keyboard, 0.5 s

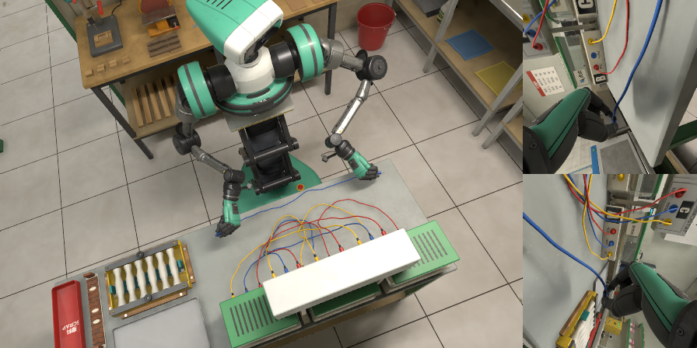R -313 1259 408, -70 54 -47, 56 0 -83, 1, tips 16 35 124, 16 57 126, 7 45 63, -10 43 56, -22 42 51. L 297 1311 648, 84 54 7, -9 1 100, 1, tips 15 -35 125, 16 -57 126, 6 -45 63, -10 -43 56, -22 -41 51. Base. Camera 1370, -11 88 45, 99 12 0

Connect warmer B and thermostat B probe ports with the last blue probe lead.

R> d67 r85 s46 i1 q16 l1 x1 thumb 0 7 -3 index 1 -7 -4 L> d4 r21 s54 e17 x1 thumb 0 -7 -3 index 1 6 -3 middle 0 0 -1
